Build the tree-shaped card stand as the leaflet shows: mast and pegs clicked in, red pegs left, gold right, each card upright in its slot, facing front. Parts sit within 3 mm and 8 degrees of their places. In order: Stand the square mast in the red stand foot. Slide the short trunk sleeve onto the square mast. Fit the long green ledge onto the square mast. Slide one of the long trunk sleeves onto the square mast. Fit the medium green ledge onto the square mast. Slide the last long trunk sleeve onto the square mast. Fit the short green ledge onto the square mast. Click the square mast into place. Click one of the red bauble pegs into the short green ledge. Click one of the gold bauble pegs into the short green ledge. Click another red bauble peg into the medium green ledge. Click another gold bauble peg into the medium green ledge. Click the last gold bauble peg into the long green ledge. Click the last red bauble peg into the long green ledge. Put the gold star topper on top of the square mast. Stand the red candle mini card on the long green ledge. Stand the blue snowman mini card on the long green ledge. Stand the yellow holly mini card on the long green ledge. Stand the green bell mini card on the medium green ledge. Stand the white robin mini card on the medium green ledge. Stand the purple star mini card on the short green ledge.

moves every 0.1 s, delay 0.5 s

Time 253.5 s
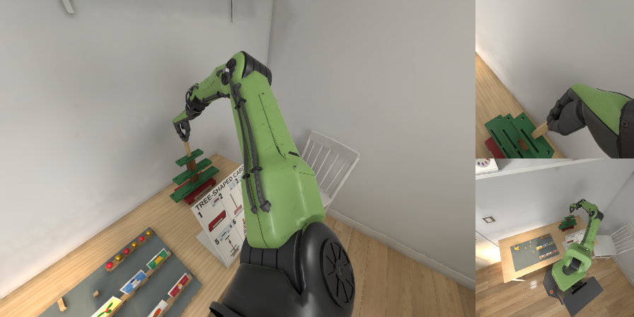C539 R439594403499600499407500537000t515541624i524550626m507552625r490540566e503521342 E440539

R498505500r500501498
R498507499500501500500
R499506498499501500500m500499499r500501500
R500506497499500499500t501508498i498496498m500497498
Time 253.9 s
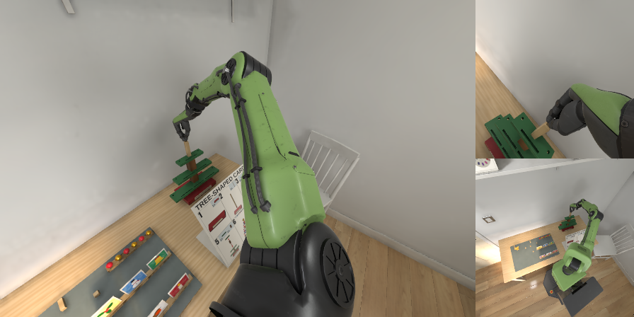C539 R439594403499600499407500537000t515544624i524550625m506551624r490540562e503521342 E440539

R500507496499499499500t502519493i497491496m500492496
R499508495t504528486i496486493m499488493r500500499
R499509494498499500500r500501498
R501511494498499499500i497485493r500501497
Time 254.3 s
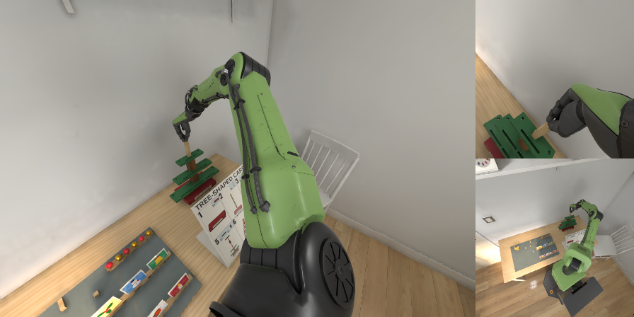C539 R439596403499600500408499538000t515542623i524550625m506551625r490541560e502522342 E440539

R502513495498499499500
R503515495497499498500r500501498
R504516495
R504517494496499498500
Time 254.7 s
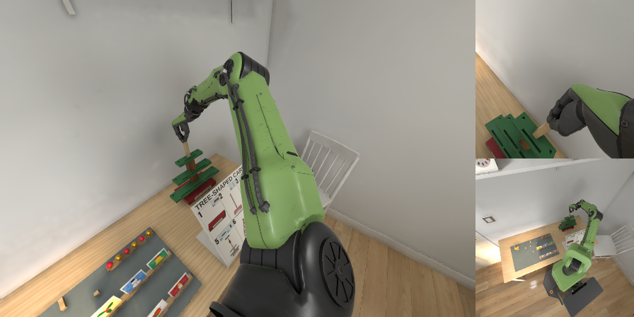C539 R438596402500600499407500537000t514545623i521551625m507550624r490542559e502521342 E440539

hold
R503517495t504525488i499482493m498489496
R504516496497500499500t503522490i499484494m498492498
Rt502517493i500486495m498494499
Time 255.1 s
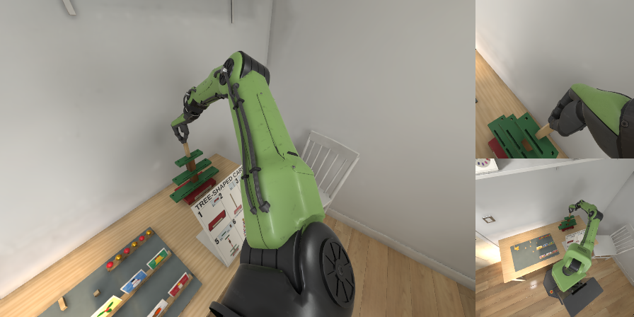C539 R438596401500600499407501536000t514545623i520551625m507550623r490543557e501521342 E440539

Ri498491496r500499501
Rt502516493i495492496
R504513498498500500500t502512496i496495498m500497501r500499502
R502509500t502513495i498496498
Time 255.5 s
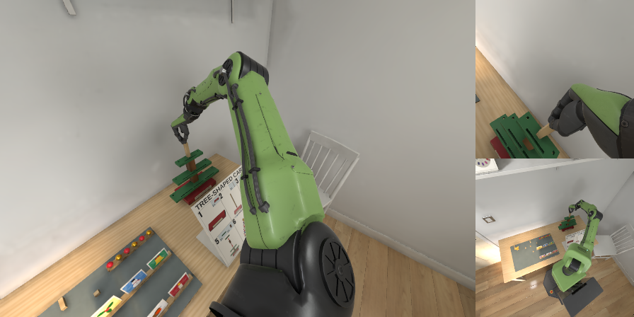C539 R438597401501600498407502536000t515544623i521550626m508549621r490543556e501522343 E440539

R501505502499500501500t502514495m500496500
R500501503501500501500t502515494i498494497r500500501
R500498503t502517493i498493497
R501495502500499501500i497492497m499496498
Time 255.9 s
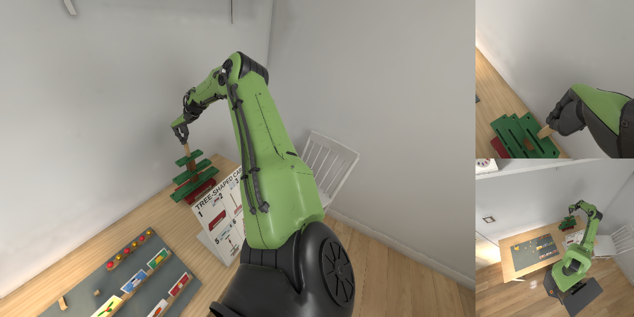C539 R438597400501600498407502536000t514544623i523547624m506549621r490542557e502521343 E440539

R501490501500498501500t502511496i498494498m499498499
R501486499500497500500t502507497i499499499m500498499r500499501
R500487499500497500500t502511496i499496498m500496498
R500493499t502512496
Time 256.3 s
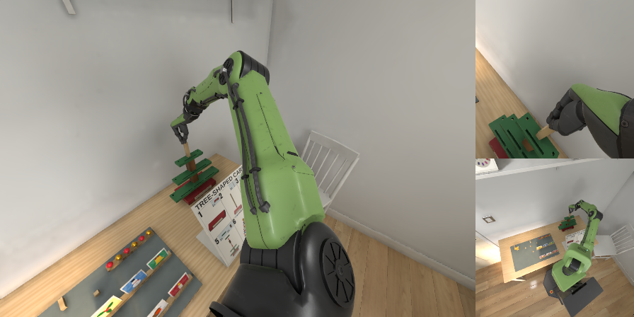C539 R437596400500600499406500535000t515543624i523547625m506548623r490542559e502521342 E440539

Rt502514495i498495498m500495498
Rt502512495i498496498m500496498
Rt502510496i499497498
Rm500496498r500501498
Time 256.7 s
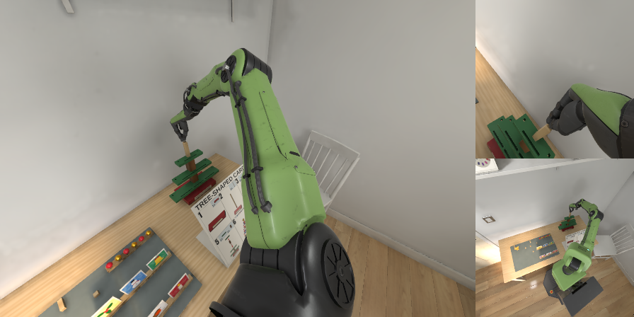C539 R438592400499600499405500532000t514544623i524548625m506550624r490542559e503520341 E440539

Rt501503499i500501500m499500500r500501497
Rt500500499i501502501m500502501r500501498
Rm499502501r500499502
Rt500502499i501504501m500501500
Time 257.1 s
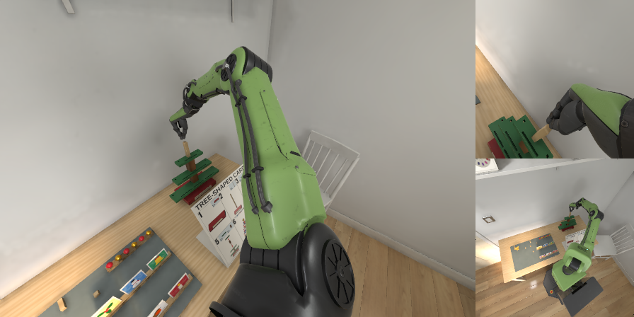C539 R438591400499600499405500532000t514544624i523547625m506550624r490541560e503519341 E440539

R501498508504502503500t500500499i502505502m500502501r500499503
R504494520509505507500t500493501i500507501m500507501r500499504
R509495528514507509500t499487501i501513500m500512501r500499505
R513500530516507508500t499487501i500513500m500512500r500499505
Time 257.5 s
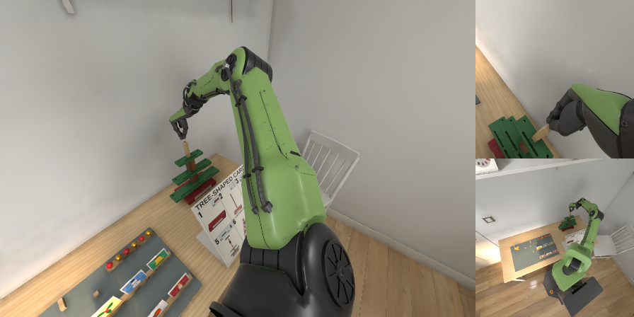C539 R438591400499600499405500532000t514543623i524549625m506551625r490542558e503519341 E440539

R518506529517507506500i500510500r500500503
R522509526516508506500t501496500i499504499
R526509521515509507500i499500499m501500500
R528508516514510508500t501500500i499499499
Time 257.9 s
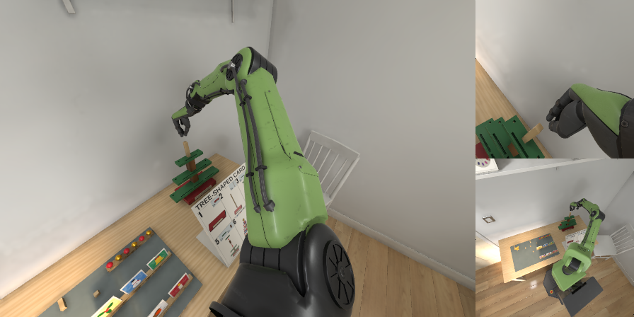C539 R439589408491599512408488537004t514537624i525556626m505557625r490540563e508520342 E440539

R521506509510508506500
R509503503505504503500
hold
hold
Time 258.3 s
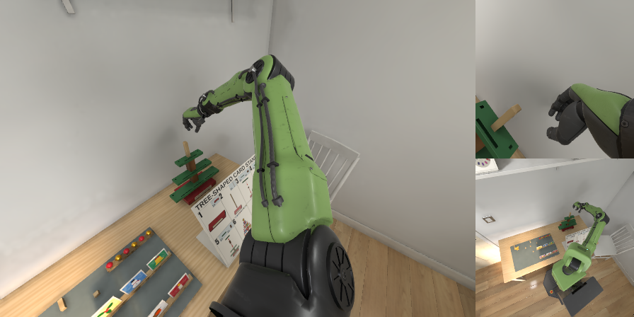C539 R448592420485592536415469542021t514529624i524565625m506565625r490540566e521525344 E440539

hold
R501500500500500500500 B499500504
B496500515
B492500530
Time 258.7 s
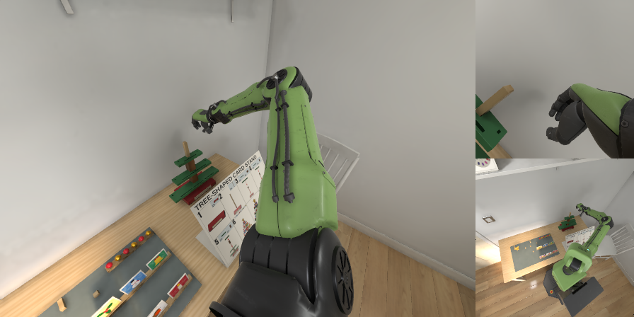C539 R454594423483587546420461545020t515529624i524564625m506564625r490540566e528529345 E440539

R498499498 B489500544
R497499498 B486499555
B483499564
B481499570
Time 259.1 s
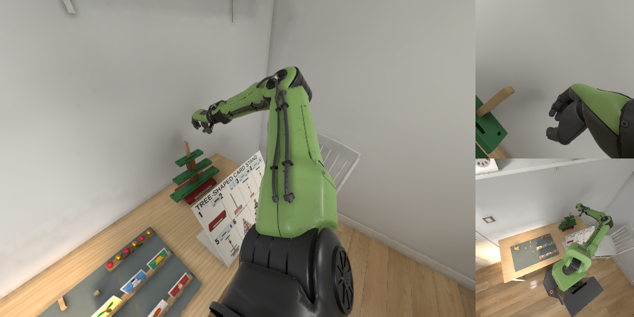C539 R454594423483587545420461545020t515529624i524564625m506564625r490540566e528529344 E440539

R500499499 B481499573
B481499573
B482499569
B484499562
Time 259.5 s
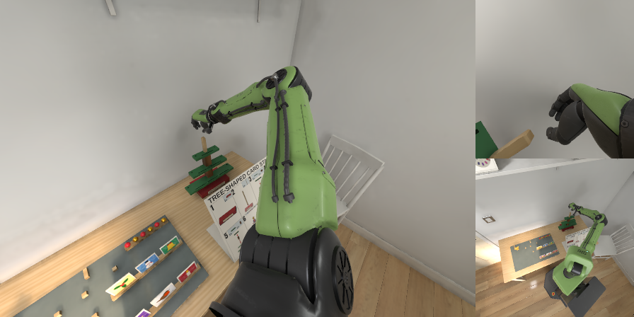C539 R453594423483587545420461545020t515529624i524564625m506564625r490540566e528528345 E440539

B486499553
R501500501 B489499541
B493500527
R501500501 B497500512
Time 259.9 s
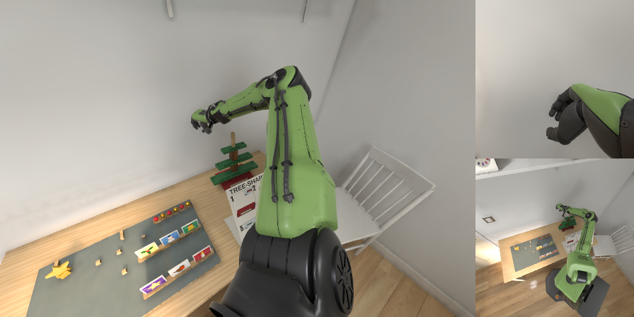C539 R453594423483587546420461545020t515529624i524564625m506564625r490540566e528528345 E440539

R502501501 B498500508
B497500519
R500500499 B495500536
R497499498 B492499551
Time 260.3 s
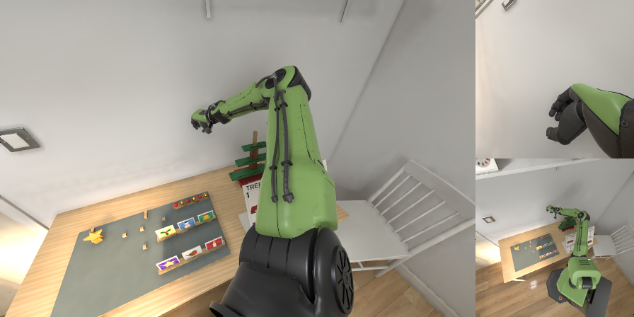C539 R453593423483587546420461545020t515529624i524564625m506564625r490540566e527528345 E440539

B490499562
R498500499 B489499568
R499500499 B489499569
B490499566
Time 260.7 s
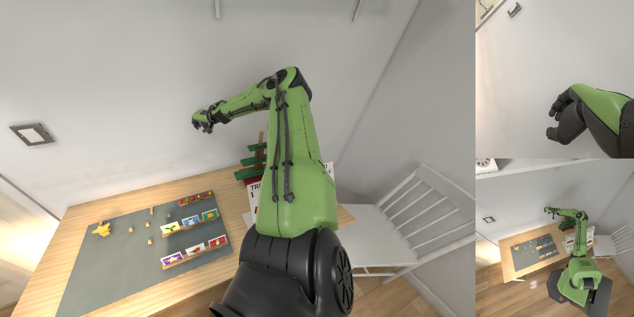C539 R454594423483587545420461545020t515529624i524564625m506564625r490540566e527529344 E440539

B491499559
R500499500 B493499548
B495499534
R502500501 B497500517
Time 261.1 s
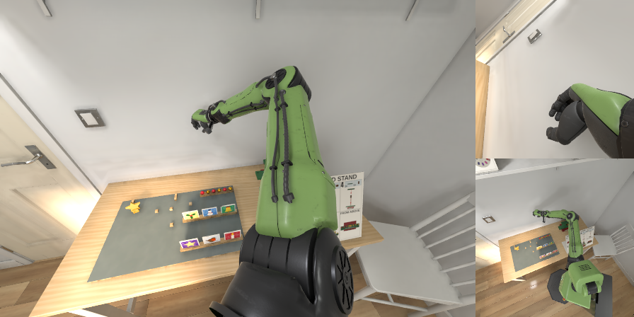C539 R453594423483587545420461546020t515529624i524564625m506564625r490540566e527528345 E440539

hold
R503500501
hold
hold
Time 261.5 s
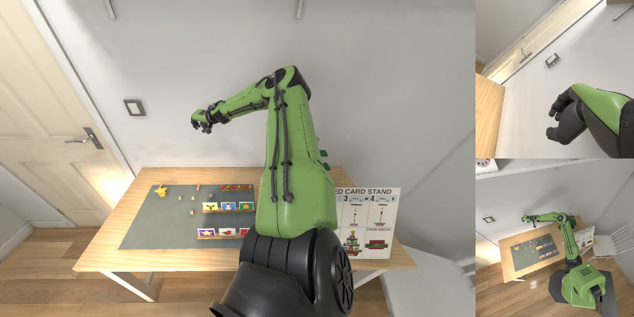C539 R453594423483587546420461545020t515529624i524564625m506564625r490540566e528528345 E440539

hold
R513499508505505503500t500494500i500506500m500506500
R528499516510511505500t500493500m500507500
R535502516511514506500
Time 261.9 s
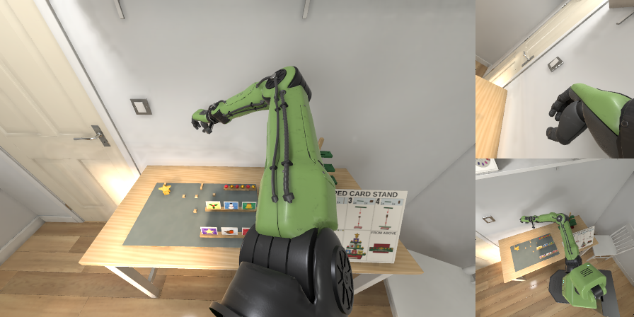C539 R454594423483587545420461545020t515529624i524564625m506564625r490540566e528529345 E440539

R536504513511515505500i500502500
R534508509510517504500
R532511504508518503500
R530516498505519502500
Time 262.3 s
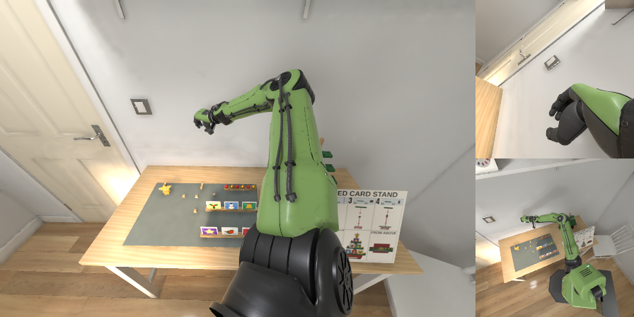C539 R460593427484583553425455548028t515525624i524569625m507569625r490540566e534533345 E440539

R528520494503519501500e519548493
R524523488501519500500e515558490
R518526482498518499500
R511527475494517498500
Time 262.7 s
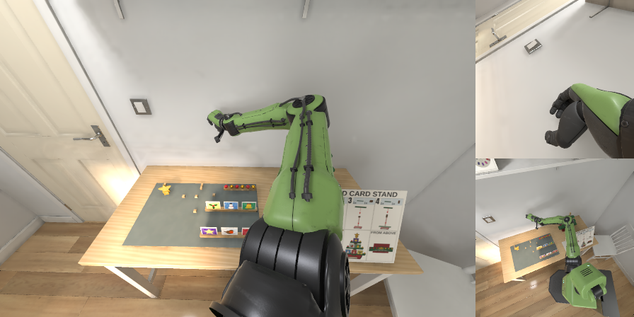C539 R475596432493574567442443558033t515523624i524570625m507571625r490540566e547548344 E440539

R505527470492516497500
R499527464489514497500
R494526460487512497500
R488523457485510497500
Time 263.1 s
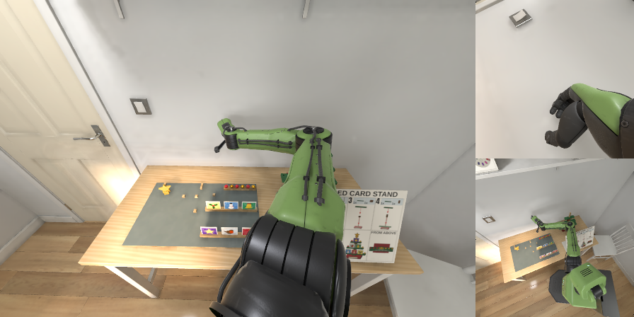C539 R485606427512574567460442571033t515523624i524571625m507571625r490540566e553569340 E440539

R484520456484507496500
R482515457485504497500
R484510463487503498500
R490505478492501498500
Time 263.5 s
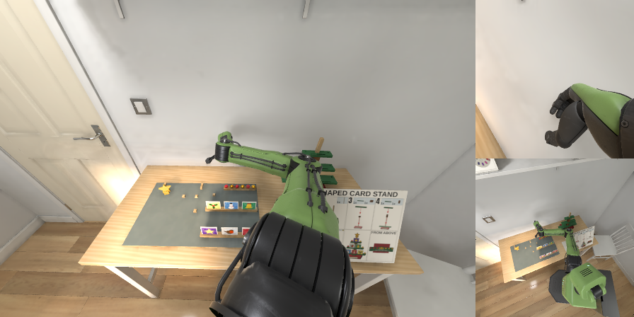C539 R486618411528582551475455586033t515523624i524571625m507571625r490540566e548591335 E440539

R496502493497500499500
hold
hold
R499518505498500501500
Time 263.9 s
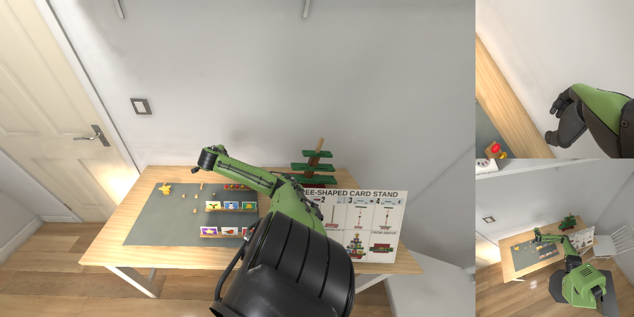C539 R479625393534589530480476595033t515523624i524571625m507571625r490540566e536606331 E440539

R497536510496498502500
R498547511495498502500
R500550510495497502500
R502551508496497502500
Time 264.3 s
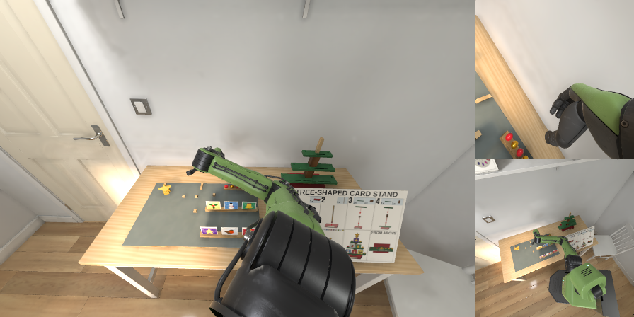C539 R478626391535590527480479596033t515523624i524571625m507571625r490540566e534607330 E440539

R505550507496498503500
R507543506497499503500
R508535505498499503500
R508527505
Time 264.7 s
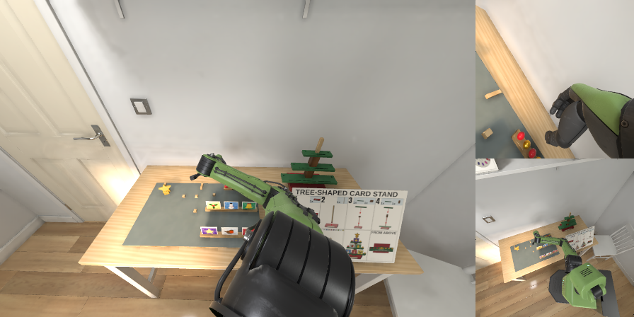C539 R478644395532592522477485596033t515523624i524571625m507571625r490540566e533612326 E440539

R506521504499499502500
R504515502
R503511501499500501500
R502506501
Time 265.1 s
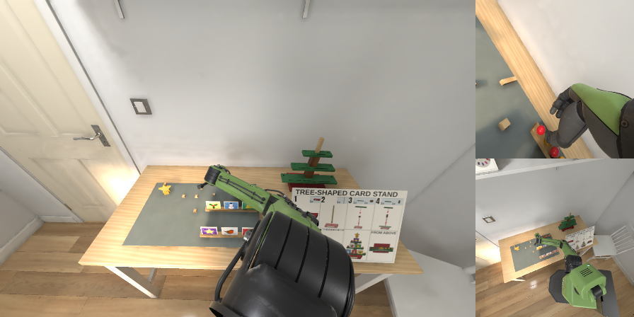C539 R480663397528594518476489596033t515523624i524571625m507571625r490540566e533616322 E440539

hold
hold
hold
Rt500504500i500496500m500495500
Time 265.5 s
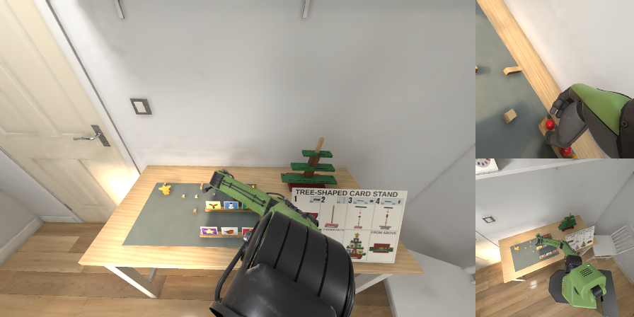C539 R482671399527595517476490596033t515523624i524571625m507571625r490540566e533618321 E440539

hold
Ri500496500m500495500
Rt500503501i500496500m500495500
Ri500496500m500495500
Rt500503500i500496500m500495500
Rt500505500i500496500m500495500
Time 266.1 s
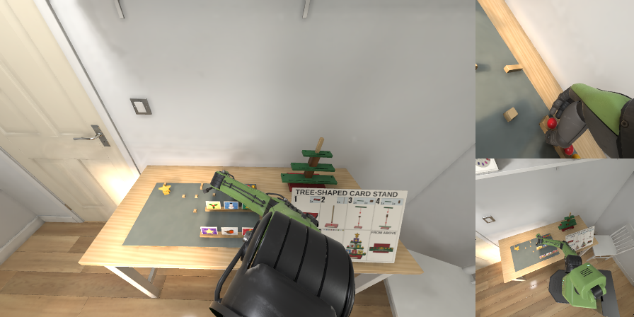C539 R482671399526595517476490596028t515525624i524568625m506568625r490540566e533618321 E440539

Rt500505500i500496500m500495500
Rt500499500i500496500m500499500
Rt500502499i499500500m500499499
Rt501508498i499498499m500497498r500500499
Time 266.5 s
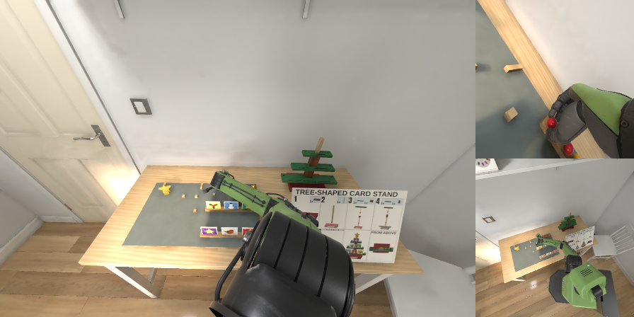C539 R482671399527595517476490596020t515528625i524563625m506562625r490540566e533618321 E440539

Rt501513497i499497499m499494498r500500497
Rt501511497m499495498
Ri500496499r500500497
Rt500509498i499495498r500500497
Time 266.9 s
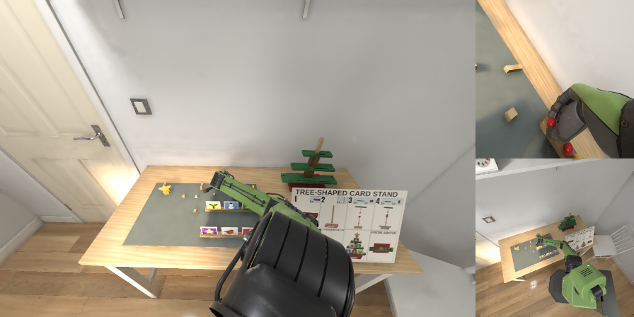C539 R482671399527595517476490596017t515528625i524560626m507560626r490540566e533618321 E440539

hold
Rr500500497
hold
Rt501510497r500501497
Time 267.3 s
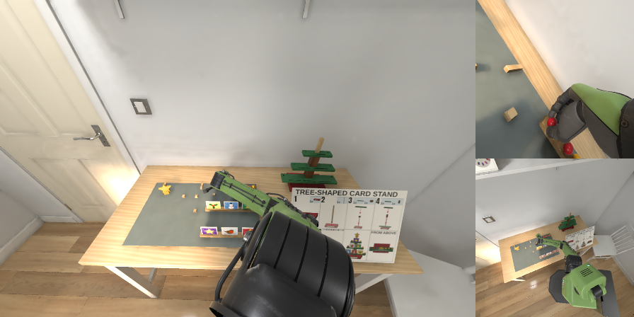C539 R482671399527595517476490596014t515532624i524561626m506559625r490540563e533618321 E440539

R500498500e500497500
R500492500e500492500
R500487500t500510497r500501498e500488500
R500488500i499494498e501489500
hold
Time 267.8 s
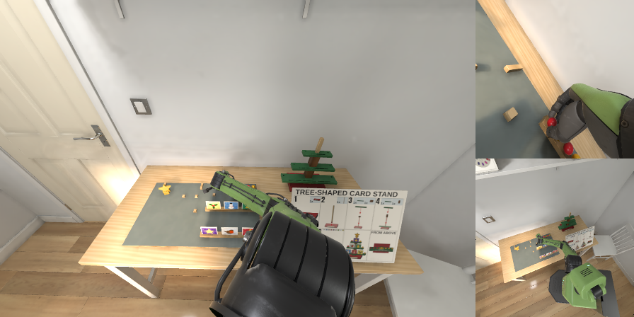C539 R482671399527595517476490596014t515531624i523561625m506559625r490540559e533618321 E440539

Rm500495498r499501499
hold
hold
hold
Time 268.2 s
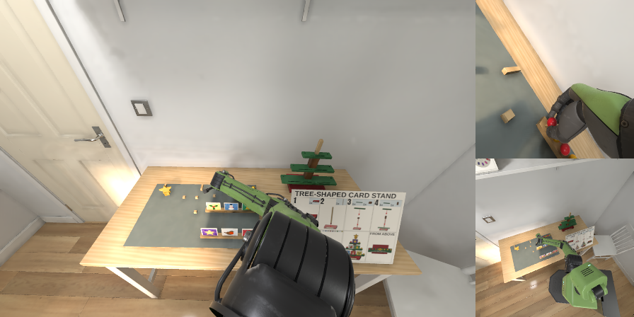C539 R482671399526595517476490596014t515532624i523561625m506559625r490542557e533617321 E440539

R500496499
R500493500501500500500
R500491500
R499490499501500499500
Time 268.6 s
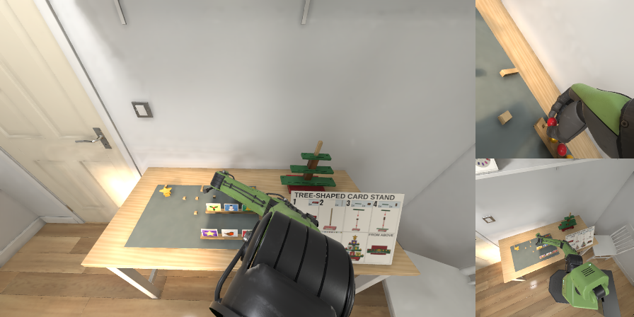C539 R482671399526595517476490596014t515531624i523561625m506559625r489543555e533618320 E440539

R499486499501501499500
R499480499502501499500t500511497
R500471501503502498500
R501464503503504497500t500512496i499493498
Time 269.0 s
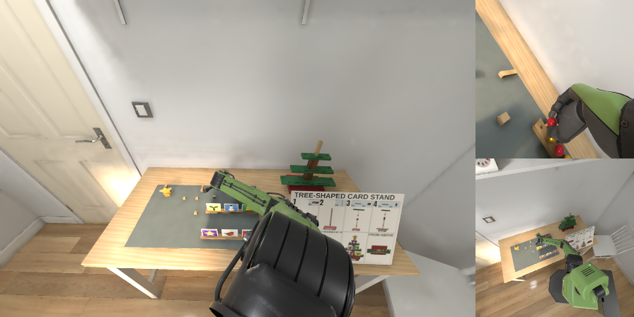C539 R482669399527595518476489596014t515531624i523561625m506559625r489543555e534617321 E440539

R503459510503507497500
R506456518504509498500
R510457525503512499500
R514459529502514500500
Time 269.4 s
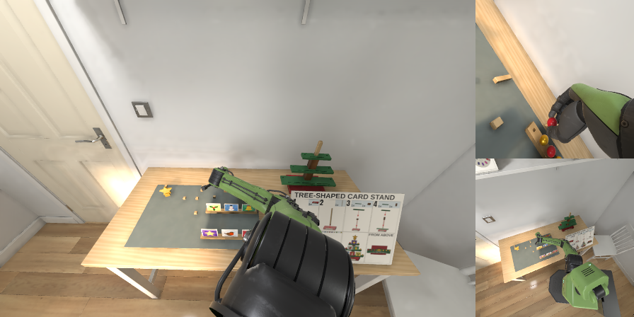C539 R482660399529594520477486596014t514532624i523561625m506559625r489543555e536615323 E440539

R517460529501515501500
R519460526501516501500
R522459523500516502500
R524459520499517503500
